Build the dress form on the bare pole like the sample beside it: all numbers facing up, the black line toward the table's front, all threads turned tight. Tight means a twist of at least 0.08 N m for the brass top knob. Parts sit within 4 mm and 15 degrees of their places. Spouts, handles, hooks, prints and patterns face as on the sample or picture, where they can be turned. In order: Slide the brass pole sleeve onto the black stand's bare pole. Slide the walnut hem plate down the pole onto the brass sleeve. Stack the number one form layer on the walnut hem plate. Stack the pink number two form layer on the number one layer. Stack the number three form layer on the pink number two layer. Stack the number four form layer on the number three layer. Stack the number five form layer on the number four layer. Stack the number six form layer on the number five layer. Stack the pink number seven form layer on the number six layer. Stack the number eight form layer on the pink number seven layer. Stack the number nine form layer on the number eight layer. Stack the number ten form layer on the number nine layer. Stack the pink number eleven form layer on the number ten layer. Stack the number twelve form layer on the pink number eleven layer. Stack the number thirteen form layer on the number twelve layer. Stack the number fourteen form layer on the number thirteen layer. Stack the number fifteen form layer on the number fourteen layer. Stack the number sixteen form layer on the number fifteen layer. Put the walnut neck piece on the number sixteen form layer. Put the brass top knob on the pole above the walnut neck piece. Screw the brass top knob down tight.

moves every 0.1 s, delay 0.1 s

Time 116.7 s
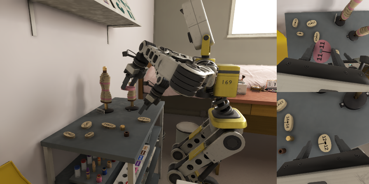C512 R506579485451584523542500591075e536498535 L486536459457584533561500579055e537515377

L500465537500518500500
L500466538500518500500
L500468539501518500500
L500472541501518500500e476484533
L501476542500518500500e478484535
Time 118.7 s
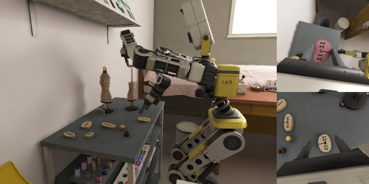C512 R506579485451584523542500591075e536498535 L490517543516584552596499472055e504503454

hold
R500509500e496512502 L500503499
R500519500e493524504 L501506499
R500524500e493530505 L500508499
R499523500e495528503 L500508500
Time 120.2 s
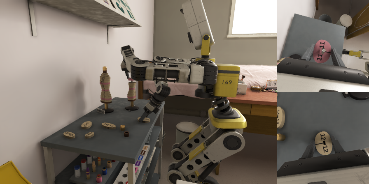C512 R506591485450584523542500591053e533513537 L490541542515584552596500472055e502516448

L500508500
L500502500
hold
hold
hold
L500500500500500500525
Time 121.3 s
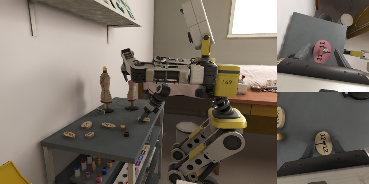C512 R506591485451584523542500591053e532514538 L490543541515584552596500472080e501518446

R498470503500494500500e499491519 L491482474498504501495
R496464505500487501500e501479523 L487481465495508502500
R494462508500483501500 L483485460493511503485
R494465510500482500500 L479495456492513503500
R493466512500481499500 L476499455492513504493
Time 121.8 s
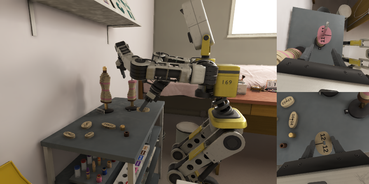C512 R504574488447584512523500597053e533506547 L483536525518588543592500460060e501514440

R493467513500481500500 L477501456492513504500
R493467514500482500500 L480501462493511504500
R494468516500482500500 L484500469495509503500
R494469517500481500500 L489500480497506502500
R495469518500481500500 L495500491
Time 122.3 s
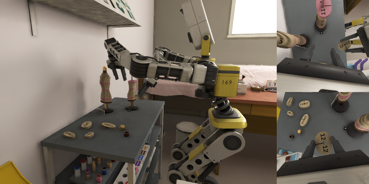C512 R501556495446584493488500599053e538497567 L473536504520593529582500442053e502511435

R495469518500482500500
R495469519500482500500
R496470519500481500500
R496470520500481500500
R496469520501481500500
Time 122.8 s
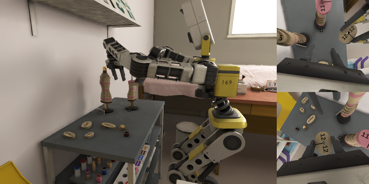C512 R498540505452584475455501589053e548494586 L472536503520594528581500441053e502510434

R496470520501481500500
R496470521500482500500
R496471522500482500500 L500500500499500500500
R496471523500481500500
R495472523500481500500
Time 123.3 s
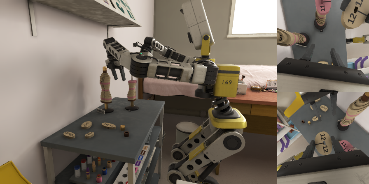C512 R496523517463584460427501569053e555496596 L472536503520594527581500441053e502510434

R493475524500482501500
R491481525501482501500
R489490527501483500500
R488501527500484500500
R488508525500486500500
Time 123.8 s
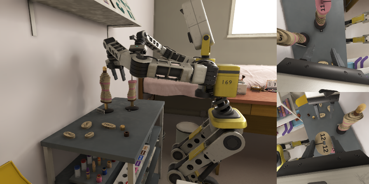C512 R492513530478584450409500541053e555498597 L472536503520594527581500441053e502510434

R491511521500489500500
R494508514500493500500
hold
R500501501
hold
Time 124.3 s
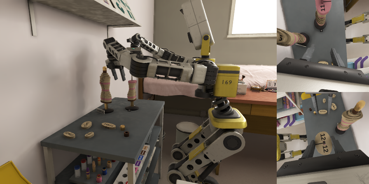C512 R488517538485584447404501528053e554502597 L472536503520594527581500441053e502510434

hold
R500503500
R501507499501500501500
R501509500
R500510500e502503503
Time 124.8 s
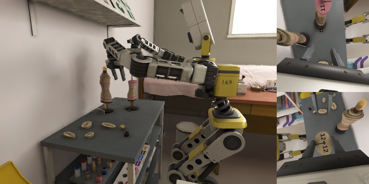C512 R488519538485584448404500528053e554503598 L472536503520594527581500441053e502510434

R500511500e502503503
R500513500e503505504
R500518500e502508504
R500523500e503510505
R500530500
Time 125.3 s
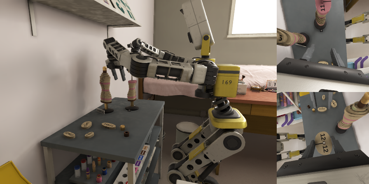C512 R488527538484584448404500528053e555506600 L472536503520594527581500441053e502510434

R500533500 L500500501
R500528500
R500519501
R500509500
R500503500
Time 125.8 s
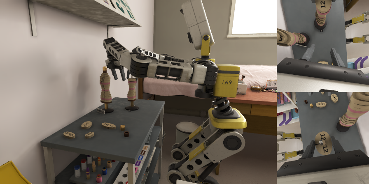C512 R488540538484584448404500528053e557512602 L472536503520594527581500441053e502510435

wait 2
R500500500500500500525
R500499502 L500501500501499500500
R503492511 L499503496501494500500
R506484521501501499493 L498504491500489500500
R506482528505504498500 L496505487500485500500
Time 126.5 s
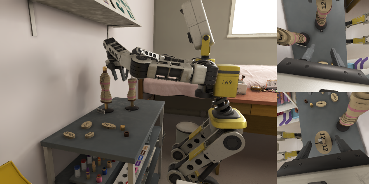C512 R489539540485584448404500528078e558512603 L472536503519594529583500444053e502511433

R504486531508507497489 L495507486501482499500
R500496535510508496500 L495508485502481499500
R497505538510508496500 L495507485501480500500
R496509534509507496500 L495507485501480500500
R497507527508505497500 L495507485501481500500
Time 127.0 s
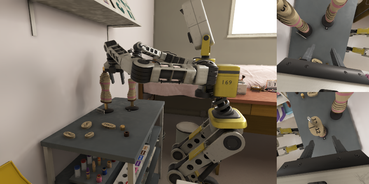C512 R490535558484591462408500539060e562507606 L470540495509593535597500474053e504514421

R498504515505503498500 L495507485501481500500
L495507485501481500500
L495507484501481500500
R500500500 L495507484501481500503
L495507485501481500500
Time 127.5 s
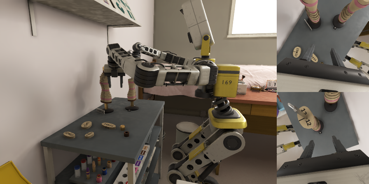C512 R489537565485594470410500544060e562507606 L467544487495592538599501511053e508517410

L495508485501481500500e508500484
L494508484501481500500e508499485
L495507483501481500500
L495507484501481500500
L495507484501481501503
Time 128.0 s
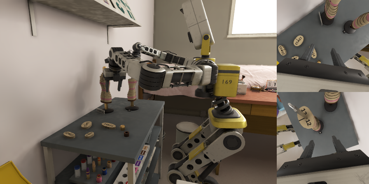C512 R489537565485594470410500544060e562506606 L464548478482592536589500545056e512517401

L495507484501480501500
L495507483501480500500
L495508483501481500500
L495508484500481501500
L495507484500481501500
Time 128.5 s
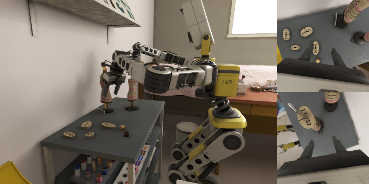C512 R489537565485594469410500544060e562506606 L461552469468591527564500576059e517519394

L495507484500481501503
L495507483501481501500
L496507483501481501500
L496507483500480501500
L496507484500482501500
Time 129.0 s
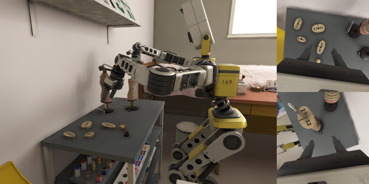C512 R489537565485594469410500544060e562506606 L459555461459590517537500593062e519520392

L498504490500489500500
L499501496500496500500
L500500500
hold
L500501499500499500503
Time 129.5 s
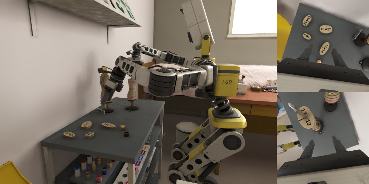C512 R489537565485594470410500544060e562506606 L458557456456590509520500598062e520520391

L498503493500492500500
L497505486500485501500
L496507483500481501500
L496507483500481501500
L496508483499481501500e499499501
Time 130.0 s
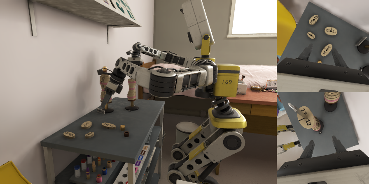C512 R489537565485594470410500544060e562506606 L457559451454589501501500600065e520521390

L497507483499481501504e498498502
L497507484500481501500
L497507484500481501500
L497507483499480501500
L497507483499480501500
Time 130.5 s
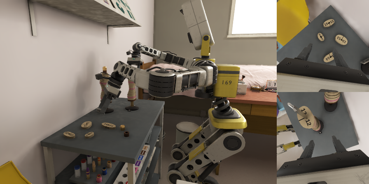C512 R489537565485594469410500544060e562507606 L455563442456588484466500594069e520521391

L497507483500481501500
L497507483500481501503
L497507483499481501500
L497507484499481501500
L497507484499481501500
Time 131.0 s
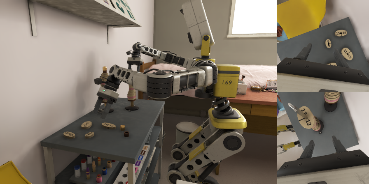C512 R489537565485594470410500544060e562507605 L454567433463587468434500575072e518523393

L497507484499481500500
L497508484499481500500
L498507483499481501500
L498507484499481501500
L497507484499481501500
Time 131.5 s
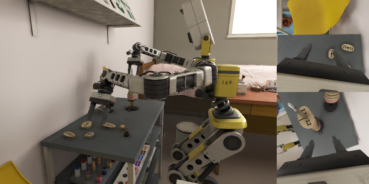C512 R489537565485594470410500544060e562507606 L452571424476586455412500547072e516525396

L497507484499480500500
L498507484499481500500
L498507485498481500500
L498507485498481500500
L497507485499481500500
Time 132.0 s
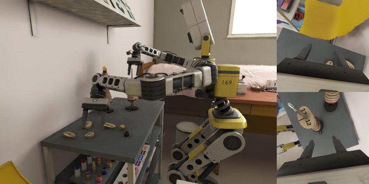C512 R489537565485594470410500544060e562507606 L451575415494585448401500512072e513527401

L497507484499481501500
L498507485499481500500
L498507486499482500500
L498506488499485500500
L499504491499489500500
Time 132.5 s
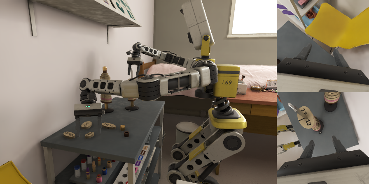C512 R489537565485594470410500544060e562507606 L450579407513584448403500477072e509529408

L499502496499494500500
hold
hold
hold
L500500499 B500500496
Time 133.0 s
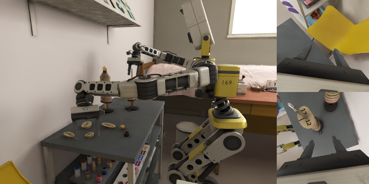C512 R489537565485594470410500544060e562507606 L450580405518584448406500466072e508529411

B500500484
B500500467
R501500502 L500499502 B500500451
L500499502 B500500440
L500499502 B500500435
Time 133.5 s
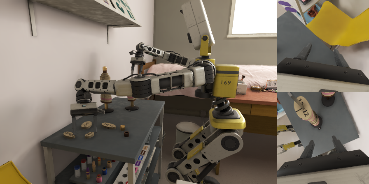C512 R496537575483594471414500551060e572507609 L443580419514584447403500475072e501529420

L500500501 B500500435
R500500500 B500500439
B500500449
B500500464
R499500499 L500501498 B500500482
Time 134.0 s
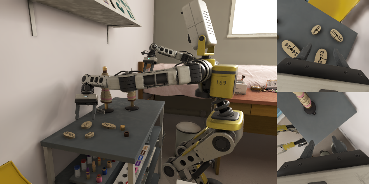C512 R518537598476594476428500570060e600507613 L431580458501584445400500498072e488529445

hold
R499500499 L500500498
L500500499
R500500500
hold
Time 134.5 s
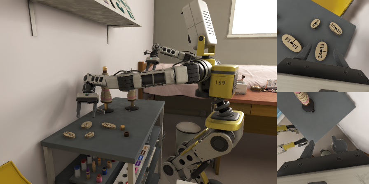C512 R521537600476594476430500572060e604507613 L430580462499584445400500501072e487529448

hold
L500514500
L500528499
L499529499
L499521499
L500511501501500500500
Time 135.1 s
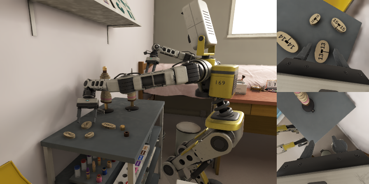C512 R521537600476594476430500572060e604507613 L429589462500584445400500501072e487533449

hold
hold
L500500499500500500475
hold
L500500500
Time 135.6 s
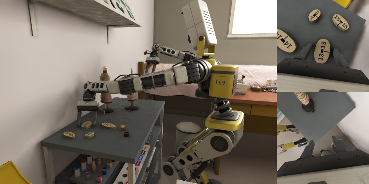C512 R521537600476594476430500572060e604507613 L429592462500584446400500501060e487534450

L500500500500500500497
hold
hold
L500500500500500500496
L500500500500500500509
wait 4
L501486502500503500500
L502473504500506500500
L504468505500511500500
L505470507500516500500
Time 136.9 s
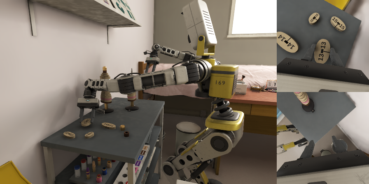C512 R521537600476594476430500572060e604507613 L430586463497584446400500505048e487532447

L505472508500518500500
L505475509500519500500
L506477510499519499500
L507477512499519499500
L508477513500519500500
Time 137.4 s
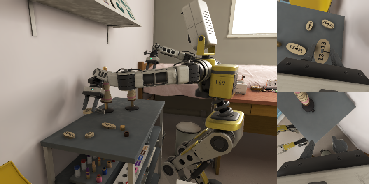C512 R521537600476594476430500572060e604507613 L433571468479584449407500538048e488526438

L508478512501519500500
L508479512500519500500
L508478513500518500500
L509478514500518500500
L509478514500519499500
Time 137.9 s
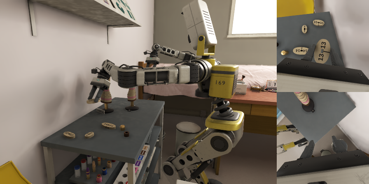C512 R521537600476594476430500572060e604507613 L437559474463584460426500568048e489521432

L509479513500519500500
L509479513500519500500
L509480513500519500500
L509479513500519500500
L510479513500519500500
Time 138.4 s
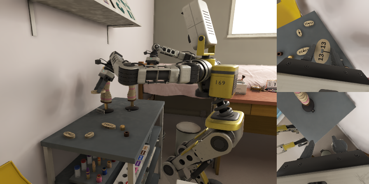C512 R521537600476594476430500572060e604507613 L442548482451584475455500589048e490518428

L510479514500519500500
L510480514500519499500
L511480513500519499500
L511480513500519500500
L510481512500518500500
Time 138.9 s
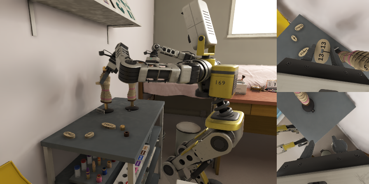C512 R521537600476594476430500572060e604507613 L448536489446584494490500599048e491514426

L506488508501511500500
hold
L500500501500500500500
hold
L501499501500501500500
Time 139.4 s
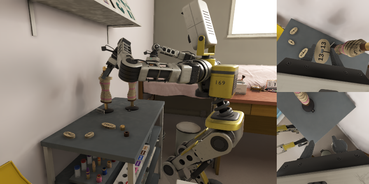C512 R521537600476594476430500572060e604507613 L450531493446584504507500600048e491513425

L504492505500508500500e501495499
L509484510500515500500e502492497
L512480513500519500500
L512481514500519500500
L512481515500519500500
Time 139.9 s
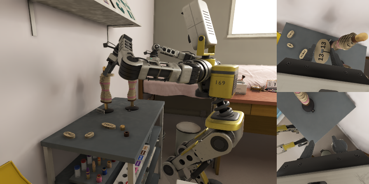C512 R522537600476594476430500572060e604507613 L454526496447584514525500597048e492511424

L512482516500519500500
L513483516500519500500
L513484516500519500500
L514485517501519500500
L514487518500519499500
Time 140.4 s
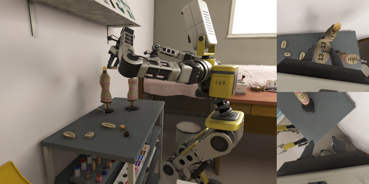C512 R521537600476594476430500572060e604507613 L460516505455584531558501582048e491508427

L515488519500520500500
L515490520500520500500
L515493520500519500500
L516495520500519500500
L516498521500519500500
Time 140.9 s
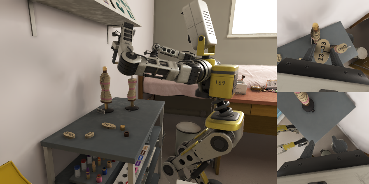C512 R522537600476594476430500572060e604507613 L468510515470584545583500556048e490506432

L515500521501519500500
L515503521501519500500
L515504521500519500500
L515505521500519500500
L515506520500519500500
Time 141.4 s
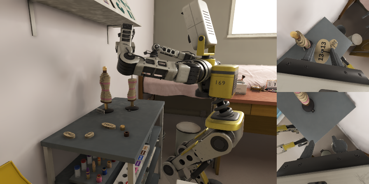C512 R521537600476594476430500572060e604507613 L477511527487584553597500523048e488507440

L515507520500519499500
L515507520500519499500
L515507520500518500500
L514508518500517500500
L512508515500513500500
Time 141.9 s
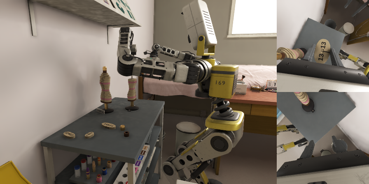C512 R521537600476594476430500572060e604507613 L485514538507584554599500487048e486510449

L509507511500509500500
L505504506500505500500
hold
hold
hold
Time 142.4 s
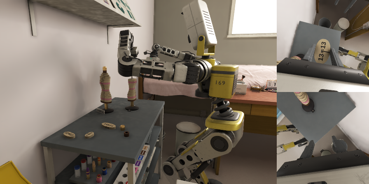C512 R521537600476594476430500572060e604507613 L489517543515584552596500472048e486511455

L500503499e500499495
L501506499
L501508499
L500510499
L499511499
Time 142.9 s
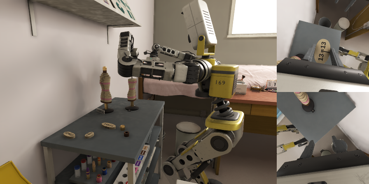C512 R521537600476594476430500572060e604507613 L489520542515584552596500472048e486511453

L500512500
L500515501
L500518500
L500525499
L500529500
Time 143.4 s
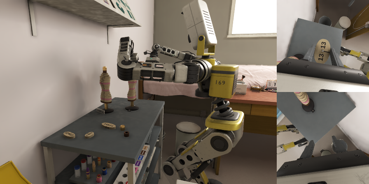C512 R522537600476594476430500572060e604507613 L489528542515584552596500472048e486516451

L500526500
L500518500
L500509500
hold
hold
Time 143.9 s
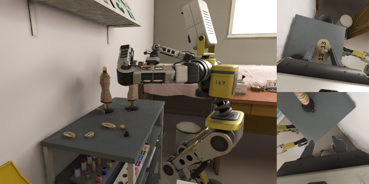C512 R521537600476594476430500572060e604507613 L489538542515584552596500473048e486521448

L500500500500500500525
hold
hold
hold
L499499498
L496493488
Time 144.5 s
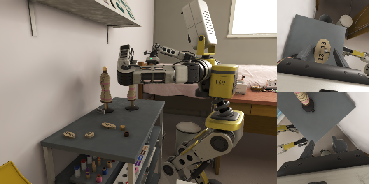C512 R522537600476594476430500572060e604507613 L489538542515584552596500472073e486521448

L493488476501501500500
L489491465502502500500
L486499459502503499503
L485511458503504499500
L486521459503505499507
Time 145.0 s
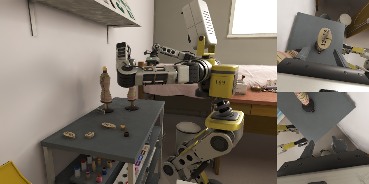C512 R522537600476594476430500572060e604507613 L484535528517583554595500470076e488522435

L486526460503505499500
L485527461503504499507
L485527461502504499500
L485527462502504498508
L485528462503505498500
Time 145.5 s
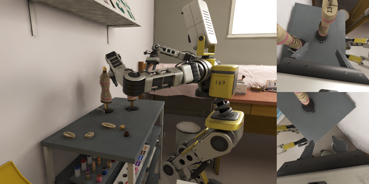C512 R522537600476594476430500572060e604507613 L477548507523579557593500462090e496526415

L486528461503505499506
L486527461503504499500
L486527462503504499500
L485528462502505499500
L485528461502505498500
